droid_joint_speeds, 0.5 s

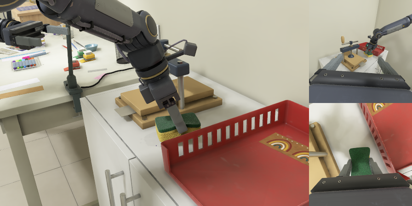R joints 2 44 18 85 122 -52 62, 606 -167 52, 33 -12 -94, -32 -95 0, 51. L joints 25 9 -8 129 85 70 30, 426 198 211, 64 -76 -7, -77 -64 -1, 110. Torso joints 429. Camera 287 -719 396, 39 82 -42, 89 -46 -7

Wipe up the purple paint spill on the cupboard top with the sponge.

[0.12, 0.28, 0.21, -0.52, 0.08, -0.09, -0.82, 0.55, 0.00, 0.00, 0.00, 0.00, 0.00, 0.00, 0.00, 0.00, 0.000]
